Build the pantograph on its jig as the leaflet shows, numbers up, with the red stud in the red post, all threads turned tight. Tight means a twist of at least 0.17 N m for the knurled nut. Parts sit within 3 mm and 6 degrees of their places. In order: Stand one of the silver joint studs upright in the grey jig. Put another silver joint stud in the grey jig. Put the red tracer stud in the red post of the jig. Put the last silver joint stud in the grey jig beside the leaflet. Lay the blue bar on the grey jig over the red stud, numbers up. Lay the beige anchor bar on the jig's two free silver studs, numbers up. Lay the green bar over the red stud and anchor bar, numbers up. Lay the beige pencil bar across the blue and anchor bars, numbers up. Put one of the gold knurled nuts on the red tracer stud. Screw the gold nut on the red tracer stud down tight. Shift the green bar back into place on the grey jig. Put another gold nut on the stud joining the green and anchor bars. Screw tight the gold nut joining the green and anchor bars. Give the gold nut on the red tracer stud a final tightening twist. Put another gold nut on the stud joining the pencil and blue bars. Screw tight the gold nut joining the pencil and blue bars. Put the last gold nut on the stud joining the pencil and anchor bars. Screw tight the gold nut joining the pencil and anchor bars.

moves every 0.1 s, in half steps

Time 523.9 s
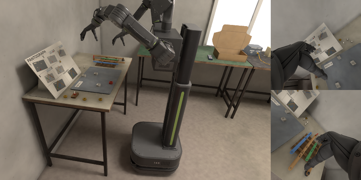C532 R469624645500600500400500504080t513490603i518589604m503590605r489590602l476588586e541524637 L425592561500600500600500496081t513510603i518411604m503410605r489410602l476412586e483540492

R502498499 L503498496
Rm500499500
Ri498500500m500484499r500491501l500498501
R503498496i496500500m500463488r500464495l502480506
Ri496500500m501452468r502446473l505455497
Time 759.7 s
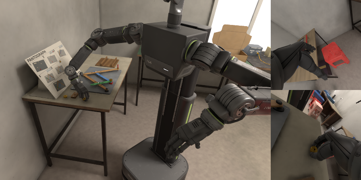C532 R425672494500600500580500441018t513524604i520554605m505555606r492534550l482533546e446583543 L542606341500600500598500519081t513510603i518411604m503410605r489410602l476412586e633575371

hold
R503484501500498500500
R503464501500494500500
R502432504500480500500
R504410511500464500500
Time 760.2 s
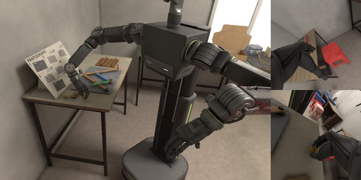C532 R425666494500600500584500446018t513524604i520554605m505555606r492534550l482533545e447580545 L542606341500600500598500519081t513510603i518411604m503410605r489410602l476412586e633575371

R517416548500452500500
R532436587500444500500r500501499l500501499
R542462623502444499500
R550482641502446499500
R552492649501448497500
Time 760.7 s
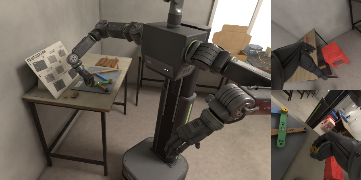C532 R431656514499600500598501480018t513524604i520554605m505555606r492534549l482534544e452571555 L542606341500600500598500519081t513510603i518411604m503410605r489410602l476412586e633575371

R552498649501450497500
R548498638501454497500r500501499l500501500
R543502620502460499500
R533512585502470499500
R521520550
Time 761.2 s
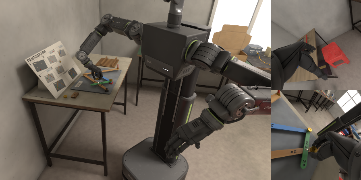C532 R439657538500600500600500508018t513524604i520554605m505555606r492535548l482535544e460563563 L542606341500600500598500519081t513510603i518411604m503410605r489410602l476412586e633574371

R510522522
R503518510
R502512504
hold
R503502501
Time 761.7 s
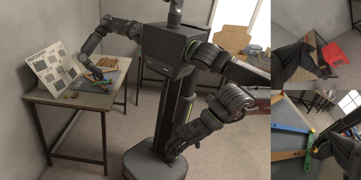C532 R440660540500600500599500510018t513524604i520554605m505555606r492535548l482535544e459564563 L542606341500600500598500519081t513510603i518411604m503410605r489410602l476412586e633574371

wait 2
R501504502
R499510503
R499510503
R501510502
hold
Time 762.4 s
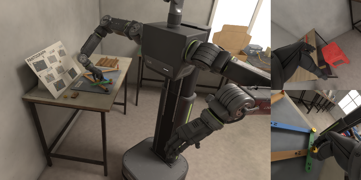C532 R440661540500600500599500510018t513524604i520554605m505555606r492535548l482535544e459565562 L542606341500600500598500519081t513510603i518411604m503410605r489410602l476412586e633574371

R503506501
R502506499
R502506499
R500506500
hold
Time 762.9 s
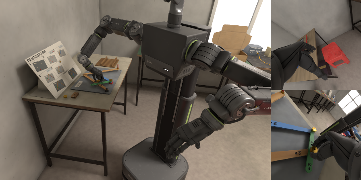C532 R440662540500600500599500510018t513523604i520554605m505554605r492535548l482535544e458565562 L542606341500600500598500519081t513510603i518411604m503410605r489410602l476412586e633574371

hold
hold
R503504501
hold
R504504503
